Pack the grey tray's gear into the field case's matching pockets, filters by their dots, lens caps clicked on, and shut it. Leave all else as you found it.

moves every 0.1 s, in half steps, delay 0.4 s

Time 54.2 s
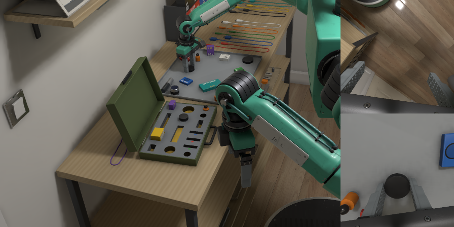C536 R489776716500600500442500419042e574684726 L518695461500600500515500401110e586680411

R500466494
R495436480
R480424443
R469438405
R460462378e434482468
R457484371
R459496377
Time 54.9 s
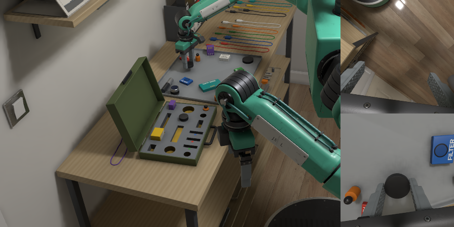C536 R488768713500600500442500419042e576682726 L518695461500600500515500401110e586680411

R464498392
R473500416
R483504440
R491508463
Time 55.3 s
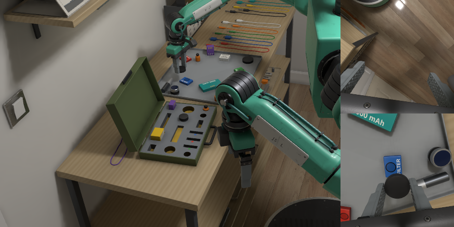C536 R479761688500600500442500418042e564678721 L518695461500600500515500401110e586680411

R495510479
R497512491
R499510498
R503506501
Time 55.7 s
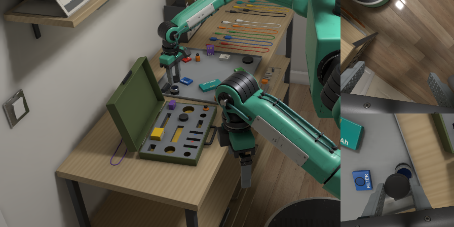C536 R473762672500600500442500419042e553679714 L518695461500600500515500401110e586680411

hold
hold
hold
hold
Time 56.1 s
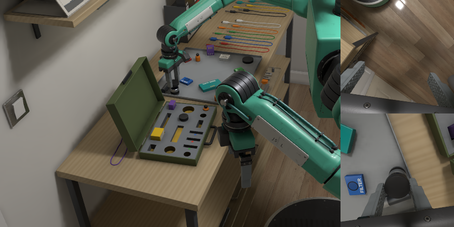C536 R472764670500600500442500419042e551681712 L518695461500600500515500401110e586680411

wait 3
R501508502500498500500
R502516499
R502520499
R502516499
R502512499
R503512501
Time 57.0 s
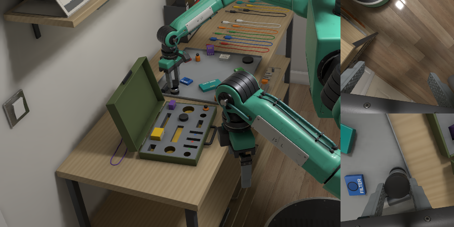C536 R472765670500600500442500418042e551681712 L518695461500600500515500401110e586680411

R501516502
R501516502
R503518501
R501514504
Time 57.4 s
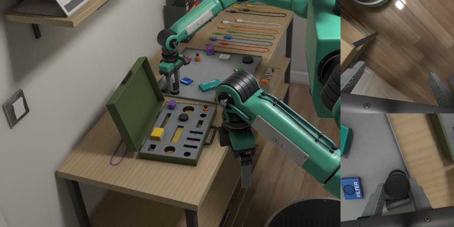C536 R472768670500600500443500418042e550683711 L519695461500600500515500401110e586680411

R501502504
R503488503
R503464503e498478501
R503444501
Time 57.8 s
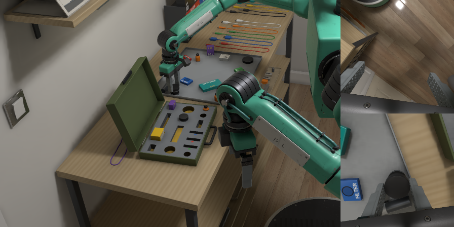C536 R472769670500600500443500418042e550684711 L519695461500600500515500401110e586679411

R502456499
R504484501
hold
hold
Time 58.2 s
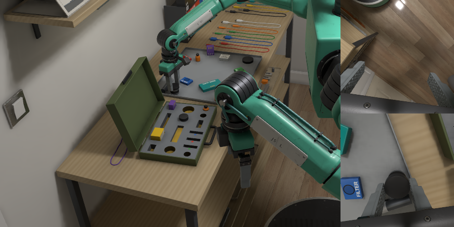C536 R472767670500600500443500418042e551682711 L518695461501600500515500401110e586679411

hold
hold
R511474488
R519454468
